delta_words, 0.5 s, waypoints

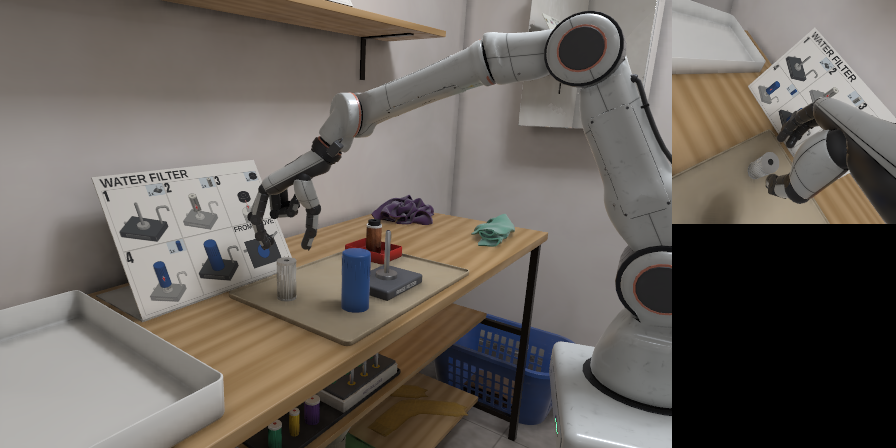R -100 286 972, 1 100 0, -99 1 17, 62, tips 22 25 176, 34 108 178, 9 108 178, -14 57 93, -30 55 85. Base. Camera 1240, 0 25 97, 100 -2 0

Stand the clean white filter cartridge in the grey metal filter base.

R left 1 down 52 near 2 tipaway 0 close 1t500500500i500500500r500500500l500501500 B500500500
